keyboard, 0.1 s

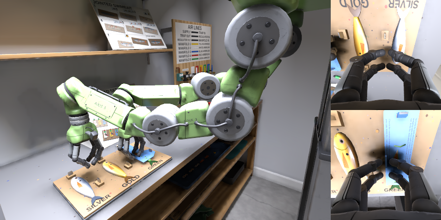R -160 396 682, 1 100 1, 66 -1 75, 15, tips 18 -15 146, 18 16 146, -18 14 146, -18 -14 146. L -293 349 564, 0 100 0, -66 0 -75, 5, tips 19 12 143, 18 -9 142, -18 -8 142, -18 9 142. Base. Camera 439, -2 29 96, 100 6 0

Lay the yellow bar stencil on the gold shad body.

R> r6 L> z18
